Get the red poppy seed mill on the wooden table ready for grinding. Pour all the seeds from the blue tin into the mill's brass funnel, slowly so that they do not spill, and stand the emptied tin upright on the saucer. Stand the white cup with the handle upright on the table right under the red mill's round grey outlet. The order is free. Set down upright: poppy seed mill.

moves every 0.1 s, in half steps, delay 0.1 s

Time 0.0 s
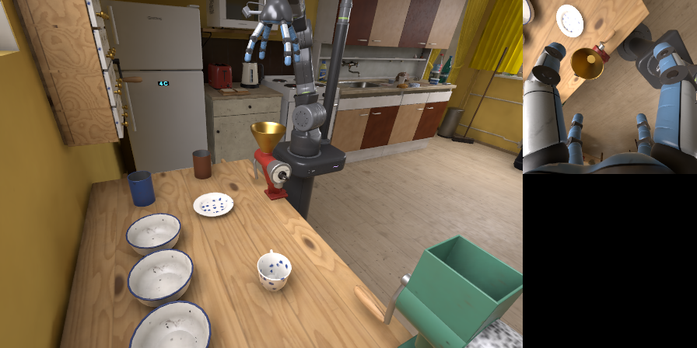C529 R510512463500600500590500543150t500414647i586500647m500586647r414500647e538497537

hold
R486506500500502502500t500506500i494500500m500494500r506500500
R466516499500504506500t500512500i489500500m500489500r511500500
R436528500498508510500t500511500i489500500m500489500r511500500
R410540499498510514500t500509499i490500499m500490499r510500499
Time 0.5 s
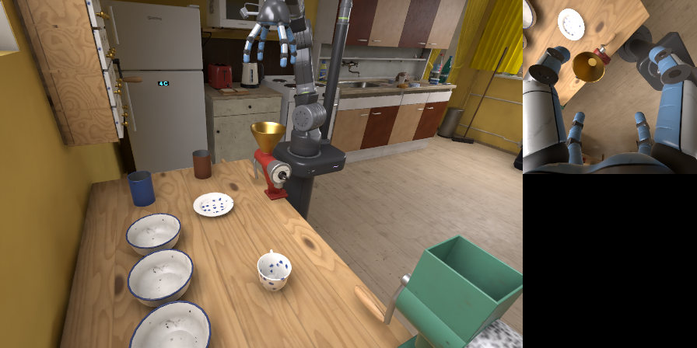C529 R505515463497600500591503541135t500425647i576500647m500576647r424500647e538497537

R390548502497512516500t500506500i489500500m500489500r511500500
R382552500499514518500t500505500i496500500m500496500r504500500e472508503
R380554500497516518500t500505500i495500500m500495500r505500500e448516508
R380556494497516518500t500499501i493500501m500493501r507500501e436520504
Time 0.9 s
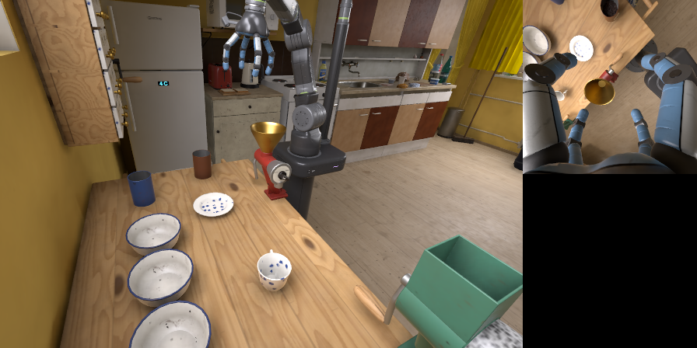C529 R488522463489599499593511534121t500431647i568500647m500568647r432500647e536497537

R382562490496518514500t500512501i473500499m500473499r527500499e442520496
R383566484496520512500t500501500i499500500m500499500r501500500
R389572478494524508500t500508500i493500500m500493500r507500500
R395576470494528504500t500497499i513500500m500513500r487500500
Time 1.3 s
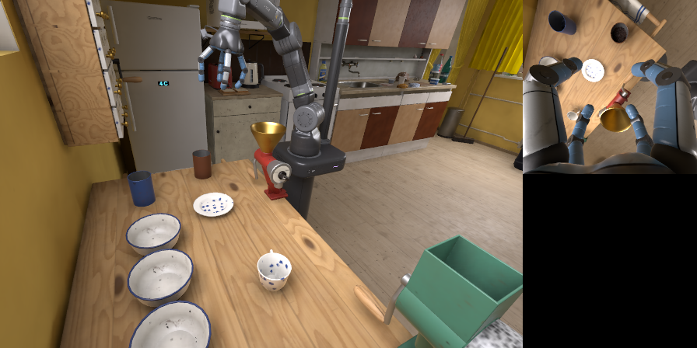C529 R467533462481598499595518523102t500437648i555500647m500555647r445500647e526501536

R401582461492534496500i508500499m500508499r492500499
R410590453490538492500
R416594449488540492500
R420594447486538494500
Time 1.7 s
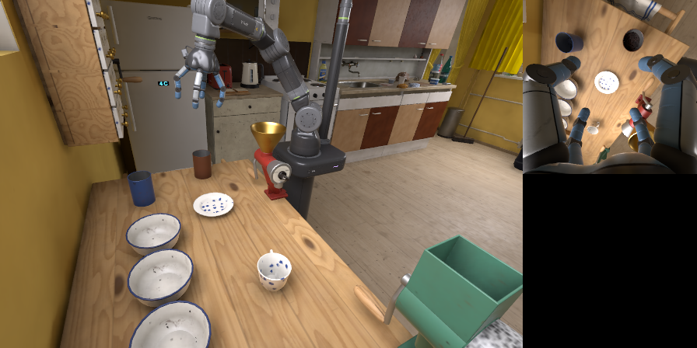C529 R448550454484599498599516499113t500435647i564500647m500564647r436500647e509510528

R418592445486538500500i501500500m500501500r499500500
R418592447484536507500
R418592447484536515500e465538467
R416590451485536519500e471534469
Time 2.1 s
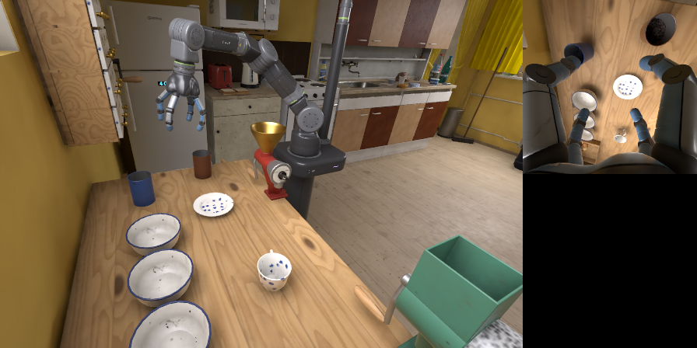C529 R434566445481598494596517476114t500435647i565500647m500565647r435500647e499519521

R416588449485536523500e475534467
R414588451485534525500e475538465
R420590453485532525500e475540465
R425590459487528522500e475542463
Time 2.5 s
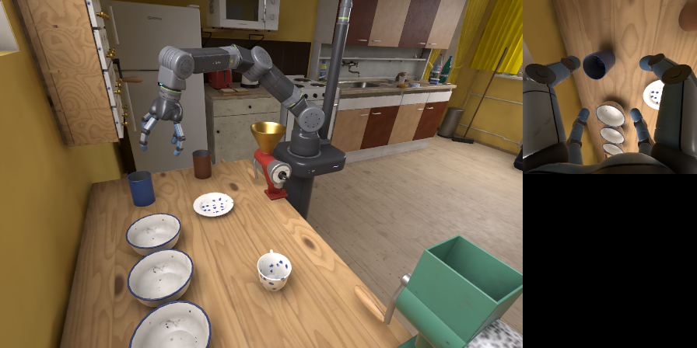C529 R421579437469595491587525457114t500435647i565500647m500565647r435500647e496524516

R441582468491520516500e479538471
R461568481
R480544493
R492524498
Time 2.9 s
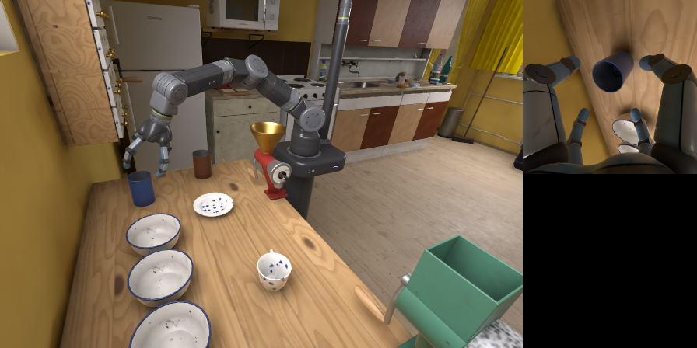C529 R411594432460591491579529447114t500435647i565500647m500565647r435500647e491532510

hold
hold
hold
R500502500t500501500m500499500
R494522498t500503500i497500500m500497500r503500500
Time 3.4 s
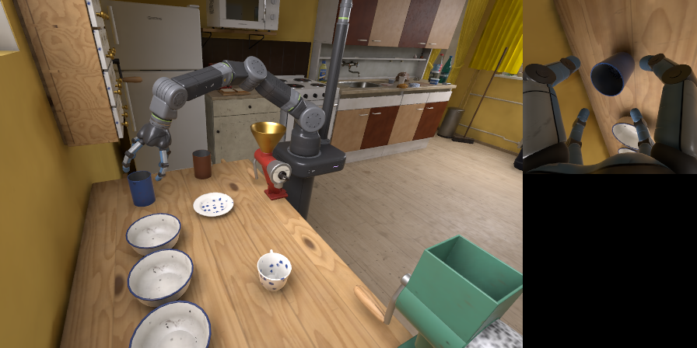C529 R410595432460591490579530447114t500435647i565500647m500565647r435500647e491532510

R488546496t500507500i490500500m500490500r510500500e480532501
R480570495500502500500t500502500i497500500m500497500r503500500
R478576493t500499500i501500500m500501500r499500500
R478572493
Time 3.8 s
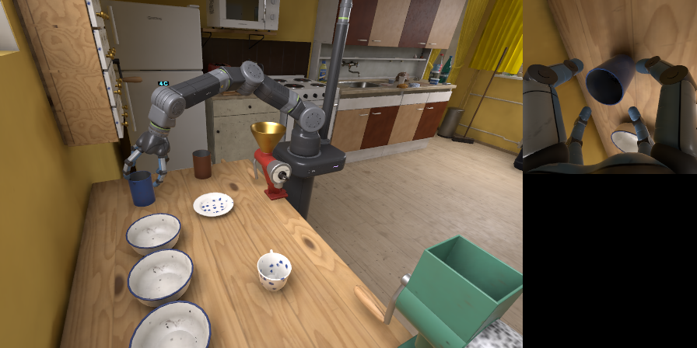C529 R408603431460591491579529446104t500440647i559500647m500559647r441500647e488536510

R484560495
R488538498
R496518498
hold
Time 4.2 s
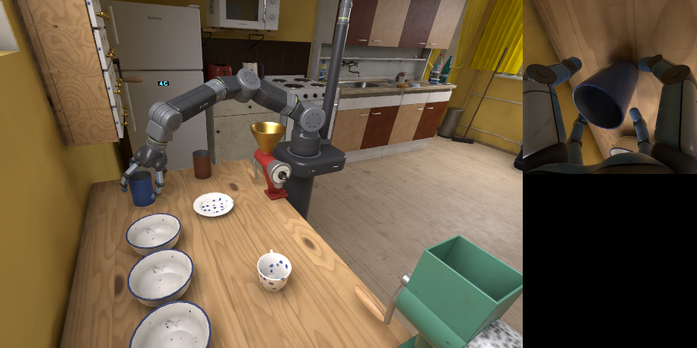C529 R405613430460591491579529446109t500437647i563500647m500562647r437500647e485543508

hold
R500500500
Rt500503500i497500500m500497500r503500500
Rt500509500i492500500m500492500r508500500
Rt500512500i488500500m500488500r512500500
Ri488500500m500488500r512500500
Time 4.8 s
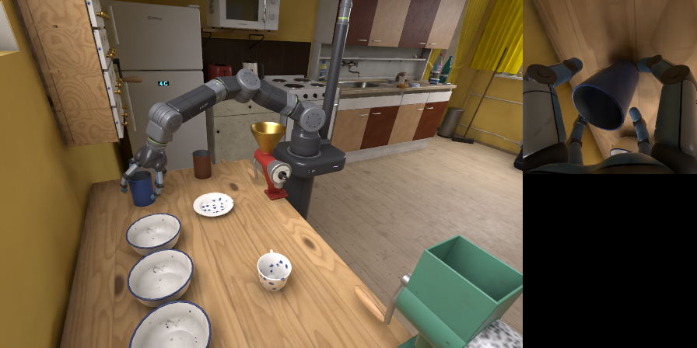C529 R405613430459591491579530446104t500440647i560500647m500560647r440500647e485543508

Rt500506500i488500500m500488500r512500500
Rt500505500i488500500m500488500r512500500
Rt500509500i488500500m500488500r512500500
Rt500512500i495500500m500495500r505500500
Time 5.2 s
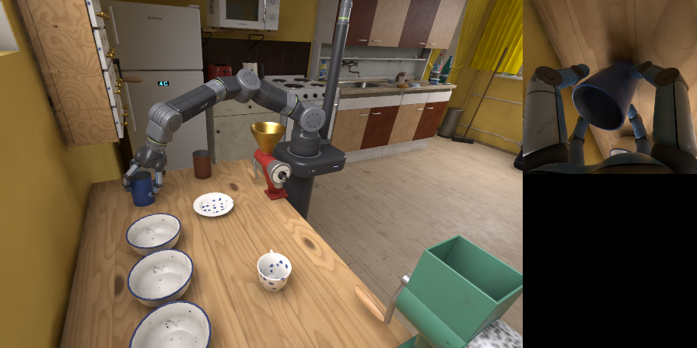C529 R405613430459591491579530446080t500451647i546500647m500546647r454500647e485543508

Rt500504500i499500500m500499500r501500500
Rt500505498i490500497m500490497r510500497
Rt500510496i481500494m500480494r519499494
Rt500515495i476500492m500474492r525499492
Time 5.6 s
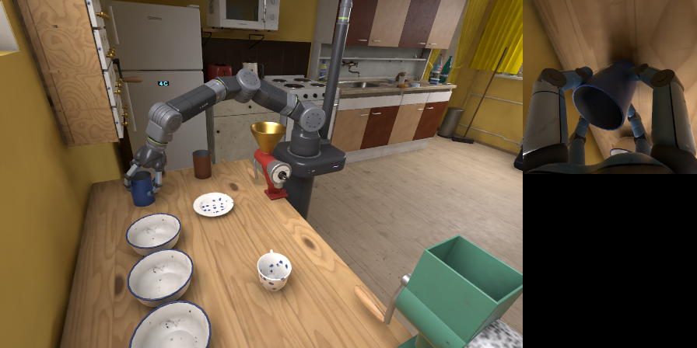C529 R405613430459591491579530446072t500455647i543500647m500543647r457500647e485543508

Ri477501493m500476493r523500493
hold
Rt500514497
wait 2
R500476500
R502448500500498500500
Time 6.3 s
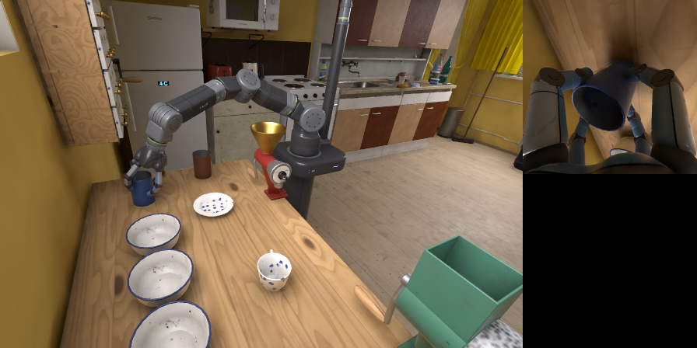C529 R405613430460591491579529446069t500456646i541499646m500541646r459501646e485543508

R508412504500492502500
R518394509502482504500e521446525
R533402517506470506500i477503493r522499493e525436541
R543422521508462506500
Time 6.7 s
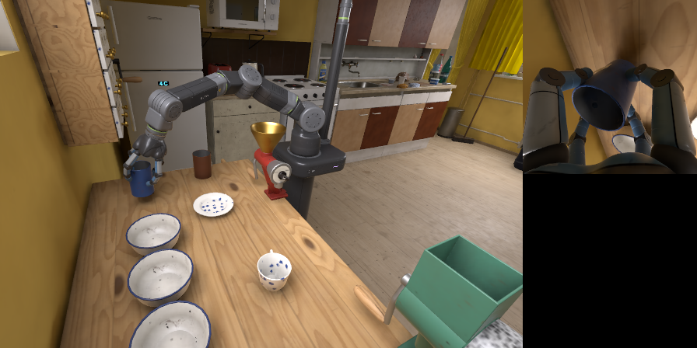C529 R406601431459591489581530449069t500456646i541499646m500541646r459501646e487538510

R549442524510456508500
R549446526508454508500
R551448526508454508500
R551448524508454508500
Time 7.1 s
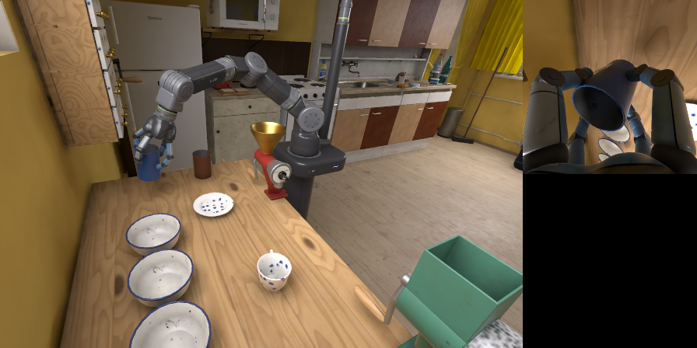C529 R415588435458589483590537476069t500456646i541500646m500541646r459500646e493526523

R551448524510454508500
R549448524510454508500
R549448524510456508500e532468549
R551448522510454508500e532470547
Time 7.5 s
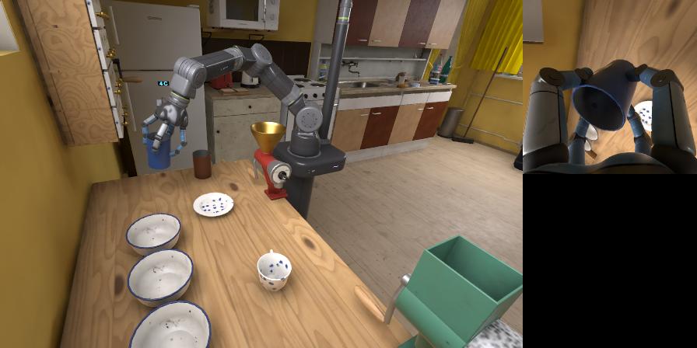C529 R423580438459588477591542500069t500456646i541500646m500541646r459500646e496521531

R553446520510454508500
R555446518510454508500
R558444512510456508500
R562442508512456510500
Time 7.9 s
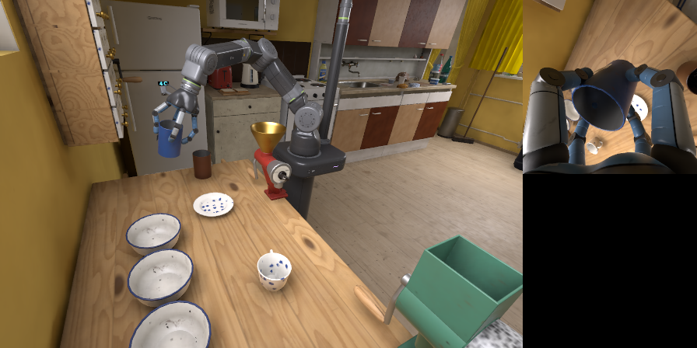C529 R432571442462588472585546527069t500456646i541500646m500541646r459500646e502516539

R570440498514456510500
R576440487514456512500
R585440463516462513500i477504493m501477493r522499494
R592444447519468515500
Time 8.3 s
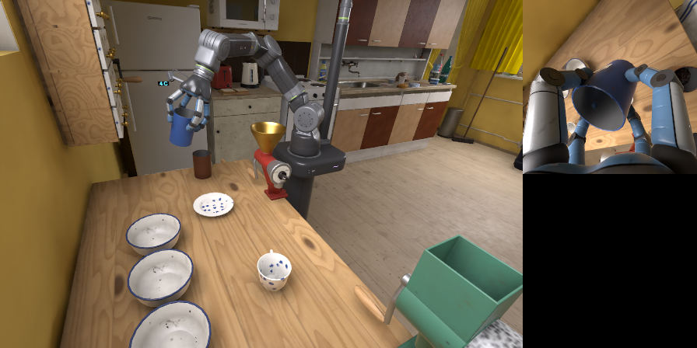C529 R444560442464588469571547552069t500456646i541500646m500541646r459500646e506514544

R588454445523470515500
R579464459524468513500
R563476478526464511500
R558480490528464509500
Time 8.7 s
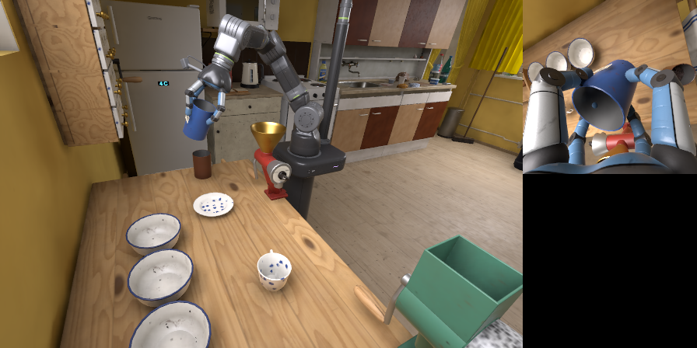C529 R460551433462589473552544573069t500457646i541500646m500541646r459500646e511509536

R550484500528462509500
R546486504528464509500
R542490511528462509500
R542490511528462507500
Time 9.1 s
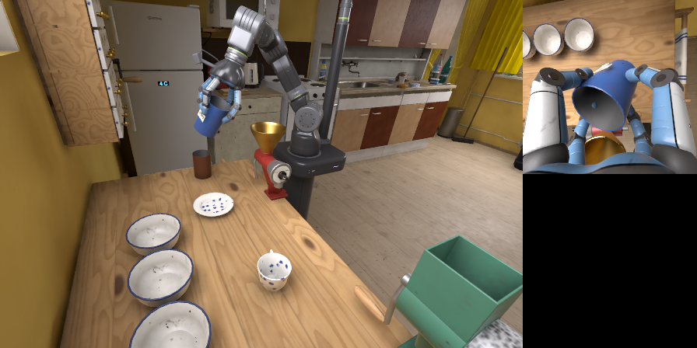C529 R468549433463590479534535587069t500457646i541500646m500541646r459500646e512508534

R541492515528462507500
R539492515528464507500
R537492517528464507500
R537492517528462507500
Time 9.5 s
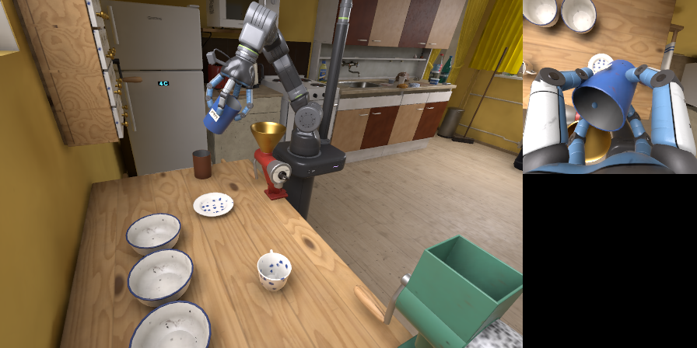C529 R476547436462592486511520597069t500456646i541500646m500541646r459500646e513507533

R537492519528462507500
R537494519528462507500i478504493m502477493
R537492519528464507500
R537492517528464507500
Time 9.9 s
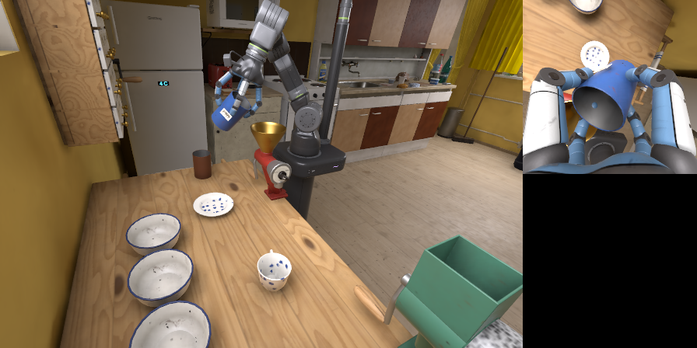C529 R482546439461592493488503599069t500456646i541500646m500541646r459500646e514507533

R539492517528462507500
R539494517530462507500
R537494517528464511500
R535494515527466515500
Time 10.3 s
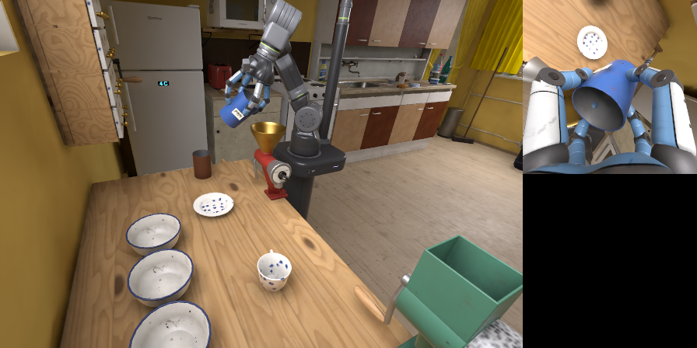C529 R488545442458591499466485593069t500456646i541500646m500541646r459500646e515506533

R528496511521474525500
R522498505515480534500
R516498499509486542500
R512500496505490542500
